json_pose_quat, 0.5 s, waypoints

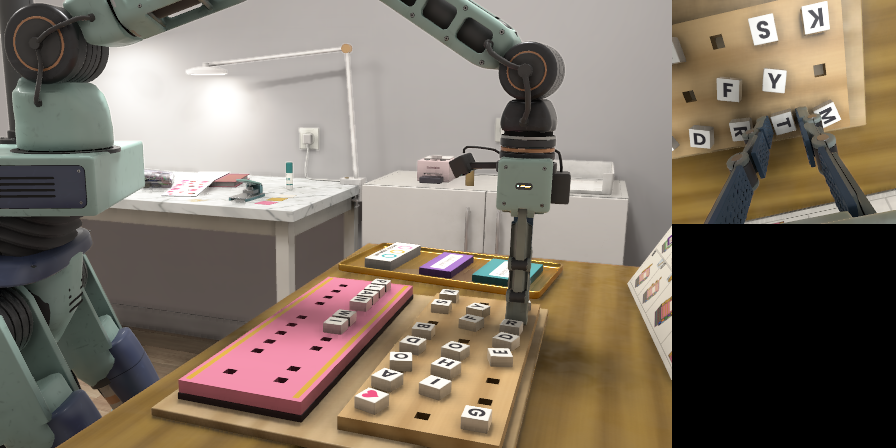R 641 -198 46, -1 0 -100, 33 94 0, 31. Base. Camera 385 -993 307, 4 98 -20, 100 -4 0
{"arm": {"position": [0.641, -0.198, 0.046], "rotation": [0.003, -0.168, -0.986, -0.002], "gripper": 0.031}, "base": [0.000, 0.000, 0.000]}

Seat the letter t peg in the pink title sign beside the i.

{"arm": {"gripper": 0.014}}
